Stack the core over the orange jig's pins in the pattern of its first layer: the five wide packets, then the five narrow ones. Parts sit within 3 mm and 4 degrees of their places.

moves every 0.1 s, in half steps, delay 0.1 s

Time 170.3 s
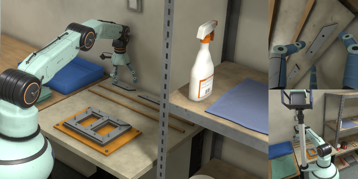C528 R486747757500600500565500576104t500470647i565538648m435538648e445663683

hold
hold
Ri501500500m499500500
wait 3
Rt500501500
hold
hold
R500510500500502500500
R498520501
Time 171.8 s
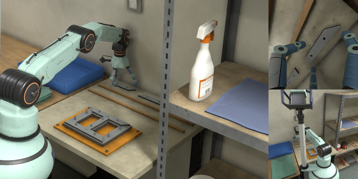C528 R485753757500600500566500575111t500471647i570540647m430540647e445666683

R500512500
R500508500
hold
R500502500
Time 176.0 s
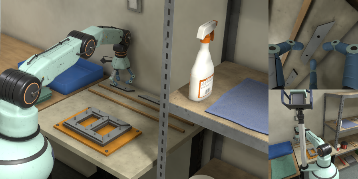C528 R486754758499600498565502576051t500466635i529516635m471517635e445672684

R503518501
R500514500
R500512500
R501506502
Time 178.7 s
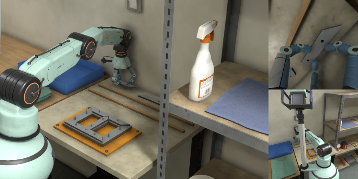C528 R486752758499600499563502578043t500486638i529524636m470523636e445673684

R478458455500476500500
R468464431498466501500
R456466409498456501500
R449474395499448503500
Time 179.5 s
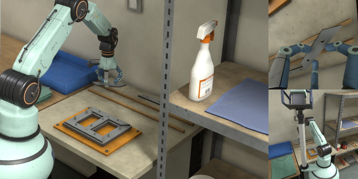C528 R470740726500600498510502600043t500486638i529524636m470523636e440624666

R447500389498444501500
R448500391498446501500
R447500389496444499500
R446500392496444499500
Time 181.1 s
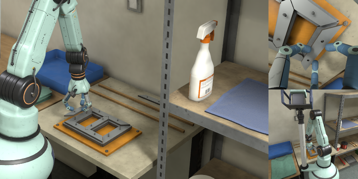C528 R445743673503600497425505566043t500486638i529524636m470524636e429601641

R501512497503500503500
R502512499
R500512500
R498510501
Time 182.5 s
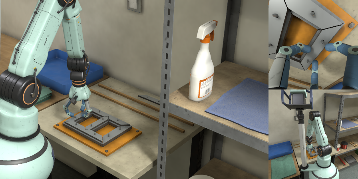C528 R445750673502600499425502566043t500486638i529523636m470523636e433605647

Rt500491500
Rt500492499
R503500497t500495499
Rt500498500
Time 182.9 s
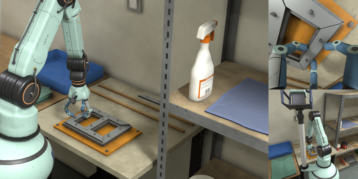C528 R444750673502600499425502566049t500474637i529520636m471519635e433605647

hold
hold
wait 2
R497500503t500500501i500497499m501497499
R490496508i500499500m500499500
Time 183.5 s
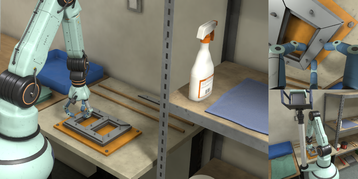C528 R444750673502600499425502566049t500473638i529519636m471519635e433605647

R492484507t500499500i501502502m499502502
R497472503500502500500t500488499i506504508m494504508
R508462506500506500500t500490498i503501504m497501504
R521456512501510502500t500495498i498498498m501498498
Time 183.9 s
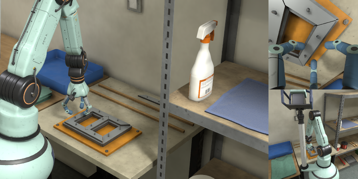C528 R443745675502600499426502567059t500466638i533521640m467521640e431603645

R540470524501520502500t500501498i495496494m504496494
R558488535501532502500
R577498548501540502500t500501499i499499498m501499498
R590500554502546499500t500500501
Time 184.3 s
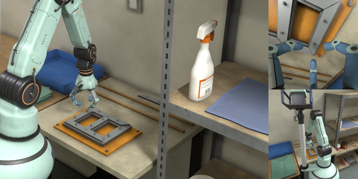C528 R453740681500600499440501580052t500465635i529517635m471517635e431602642

R593500555502550499500t500500501
R593500557502550499500t500501499
R593502557502550499500
R593502557502550499500
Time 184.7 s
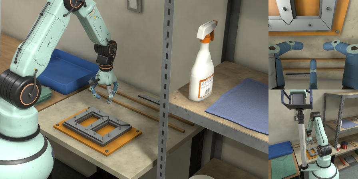C528 R474740693499600500473500596052t500466635i529517635m471517635e440609647

R593500557504550499500
R594500559504550499500
R593500557504548499500
R593502557503548497500
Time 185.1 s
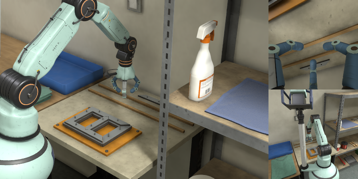C528 R495740705499600502512498599051t500466635i529517635m471517635e450620653

R596506558503550497500
R593514557504550499500
R581526551503544497500
R570536544501538497500
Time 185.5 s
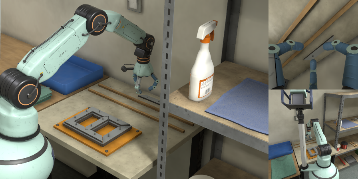C528 R515742717501600503547497588051t500466635i529517635m471517635e459636660

R556534534501528497500
R541528526503520497500
R525518517503512497500
R511510509502506499500
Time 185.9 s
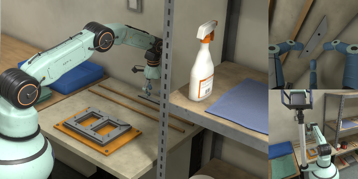C528 R527749724503600503564496576051t500466635i529517635m471517635e466658665

R506504504
hold
hold
hold
R498510501
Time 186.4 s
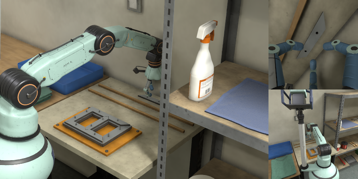C528 R527750725503600504565495576051t500466635i529517635m471517635e466659665

R498520501499500498500
R498526501
R497528499
R499526498
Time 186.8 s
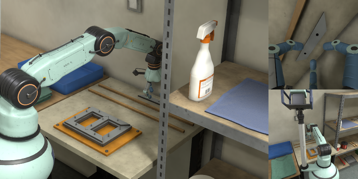C528 R527753725504600504565495576051t500466635i529517635m471517635e466661666

R500520500
R500512500
R500508500
hold
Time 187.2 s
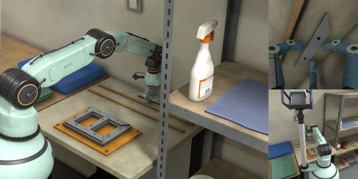C528 R527758725504600504565495576051t500466635i529517635m471517635e466664666

hold
hold
Rt500510503
Rt500505507
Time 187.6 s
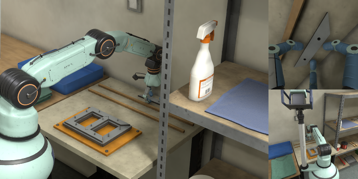C528 R527758725504600504565495576051t500467635i529517635m471517635e466664666

Rt500511502
Rt500518494
Rt500517494
Ri500499500m500499500
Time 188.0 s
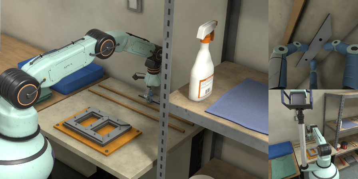C528 R527758724504600504565495576044t500480637i529519635m471519635e466664666

Rt500508497i500495499m500495499
hold
hold
R500498500
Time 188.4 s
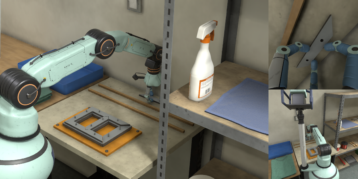C528 R527758725504600504565495576043t500482638i529520635m471520635e466664666

R500494500
R500488500
R500480500
R500474500
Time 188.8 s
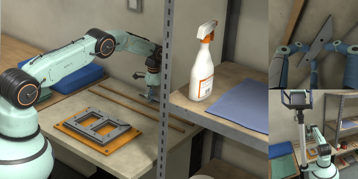C528 R527757725504600504565495576044t500482638i529520635m470520635e466663666

R499468498
R494460489498496501500
R488456477498488501500
R476460455498476501500
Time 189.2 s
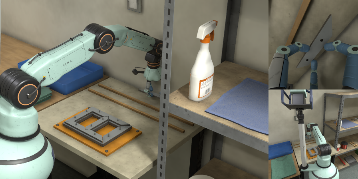C528 R526749723503600503563495578044t500482638i529520635m470520635e465657665

R464466432499464503500
R455466410499454503500
R448470395496446501500
R444482392494444502500
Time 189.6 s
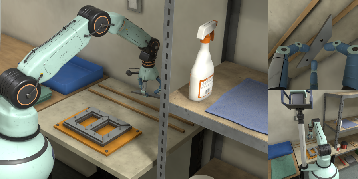C528 R516741704502600503532497595044t500482638i529520635m470520635e460631654

R444494392494444502500
R444498392496444501500
R444498390496442501500
R444498390494442502500
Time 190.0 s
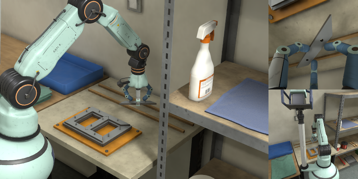C528 R505741683501600501494499600044t500482638i529520635m470520635e456619645

R444500392494444500500
R444500392496444499500
R445500394496444499500
R451502405496450499500
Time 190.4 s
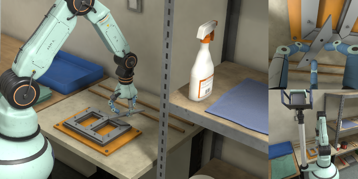C528 R493741659502600499453502588044t500482638i529520635m470520635e449608634

R457506417496456499500
R467506439496466501500
R477504457498476501500
R487502473498486501500
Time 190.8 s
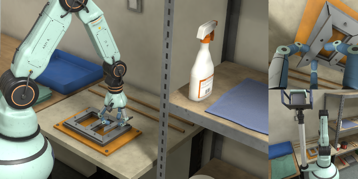C528 R484742643503600498429503570044t500482638i529520635m470520635e445603626

R493500485498492501500
R496500495
hold
hold
hold
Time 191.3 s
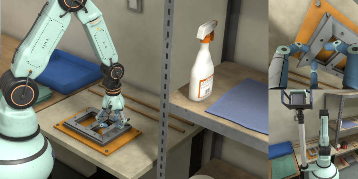C528 R482742640503600497425504566044t500482638i529520635m470520635e445602625

R502500499506500506500
R502504499511500513500
R502504499513502514500
R503504501513502513500
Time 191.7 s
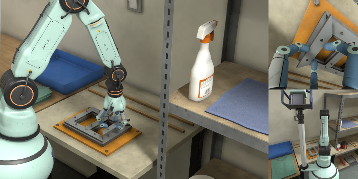C528 R482743640496600503425496566044t500482638i529520635m470520635e447603624

R503504501510500509500
R500506500
R498506501
R498508501
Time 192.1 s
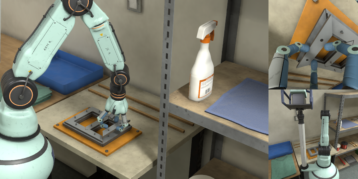C528 R482744640491599509426488566044t500482638i529520635m470520635e450605623

R500510500
R502512499
R502512499
R500510500
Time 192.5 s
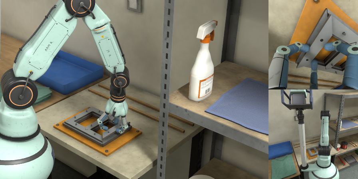C528 R483747640491599508426488566044t500482638i529520635m470520635e452606624

R498510501
R500510500
R500506500
R500504500
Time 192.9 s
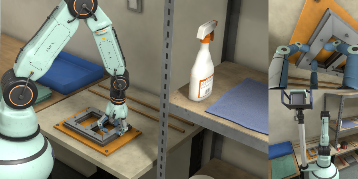C528 R482750640491599508426488566044t500482638i529520635m470520635e454608624

hold
hold
hold
Rt500490501
Rt500492500
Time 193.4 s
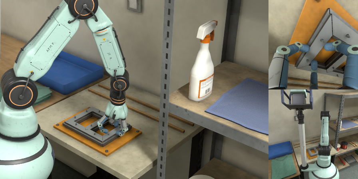C528 R482750641491599508426488566044t500482638i529520635m470520635e454608624

Rt500492500
Rt500494499
Rt500499499
hold
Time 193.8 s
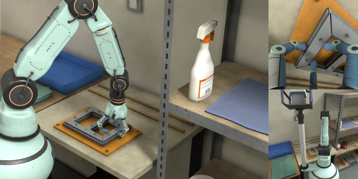C528 R482750641491599508426488566049t500472638i529518635m470518635e454608625

hold
hold
hold
R495500504t500500501i500498499m500498499
R491496510i500499500m500499500
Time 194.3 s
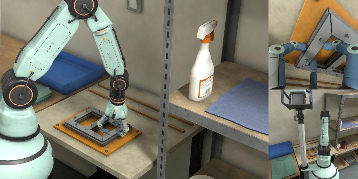C528 R482750641491599508426488566048t500473637i530518635m470518635e454608625

R492484507t500495499i503503504m497503504
R496468501t500487501i513509512m487509512
R497446497502500499500t500477508i522513511m478513511
R496424495t500469508i525514506m476514506
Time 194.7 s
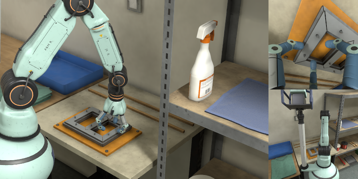C528 R481745642491599509426488566068t500463639i538523643m461523643e451605624

R494406489503500497500t500468505i529516501m472516501
R491396486504500494500t500471502
R487398481506500494500
R484412478508500493500t500491500
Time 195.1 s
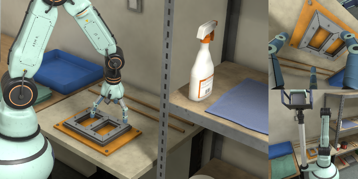C528 R479723639495599512425489566142t500423647i570540646m431540646e433594617

R485426475508498491500t500497499
R485434475508500491500m500500501
R487446479506500492500
R487458481506500494500
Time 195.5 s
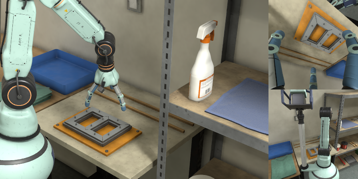C528 R475706634503598518424491565142t500418646i571541646m429542646e409588608

R493470485505500496500
R494478489503500497500
R496486495501500497500
R499492496
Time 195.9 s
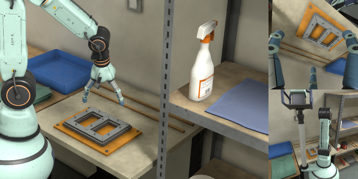C528 R474700631506598521424491564142t500418646i571541646m429541647e402587607

hold
hold
hold
hold
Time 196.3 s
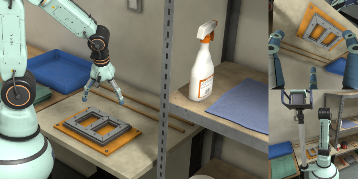C528 R474700631506598521424491564142t500418646i571541646m429541647e401587607

hold
hold
hold
hold
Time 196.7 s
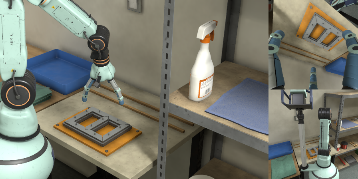C528 R474700631506598521424491564142t500418646i571541646m429541647e401587607

hold
hold
hold
hold
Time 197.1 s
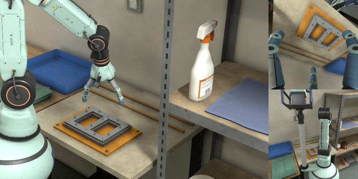C528 R474700631506598521424491564142t500418646i571541646m429541647e401587607

done
